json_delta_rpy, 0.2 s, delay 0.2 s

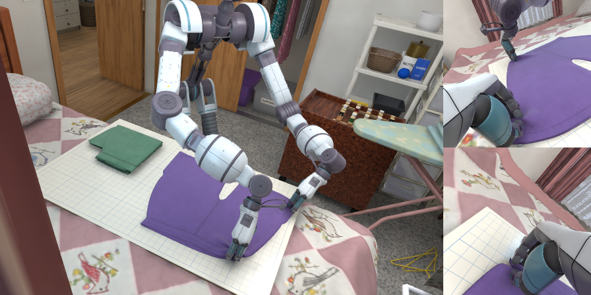R 909 -301 34, -5 -7 -100, 59 -81 3, 12, tips 23 47 150, 30 78 153, 6 80 153. L 795 50 34, -17 -21 -96, -50 86 -10, 7, tips 23 -51 149, 30 -72 152, 6 -84 152. Base. Camera 1452 -826 978, -67 47 -57, 48 86 14

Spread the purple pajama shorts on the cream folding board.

{"right": {"thumb": {"thumb_x": -0.1, "thumb_y": -5.5, "thumb_z": 2.2}, "index": {"index_x": 0.0, "index_y": 3.5, "index_z": 1.5}, "middle": {"middle_x": 0.0, "middle_y": 0.2, "middle_z": 1.2}}, "left": {"position": {"x": 0.1, "y": 0.1, "z": 0.4}, "rotation": {"roll": -0.2, "pitch": 0.0, "yaw": -0.2}, "grip": 0.08, "thumb": {"thumb_x": -1.2, "thumb_y": 5.6, "thumb_z": 2.0}, "index": {"index_x": 0.1, "index_y": -2.8, "index_z": 1.4}, "middle": {"middle_x": 0.5, "middle_y": -0.3, "middle_z": 1.1}}}
